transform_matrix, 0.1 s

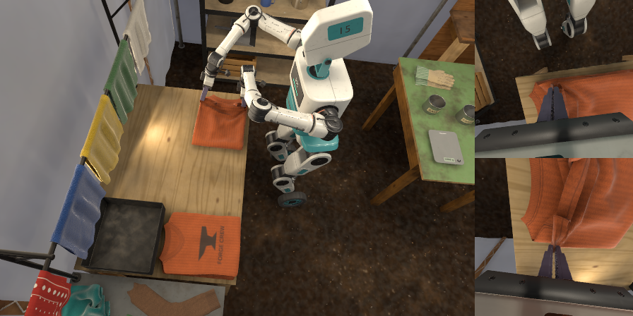R 580 -183 877, 29 16 -94, 18 96 22, 7. L 355 -127 874, 0 0 -100, 18 98 0, 3. Base. Camera 582 924 2304, -10 -45 -89, -99 10 6
right matrix: -0.940 0.176 0.292 0.580 0.228 0.961 0.158 -0.183 -0.253 0.215 -0.943 0.877; gripper: 0.007
left matrix: -0.983 0.185 -0.004 0.355 0.185 0.983 0.004 -0.127 0.005 0.003 -1.000 0.874; gripper: 0.003
base: 0.000 0.000 0.000

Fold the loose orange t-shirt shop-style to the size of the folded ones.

right matrix: -0.939 0.174 0.296 0.578 0.233 0.956 0.178 -0.189 -0.252 0.236 -0.939 0.861
left matrix: -0.983 0.185 -0.002 0.354 0.185 0.983 0.002 -0.132 0.003 0.002 -1.000 0.859; gripper: 0.000
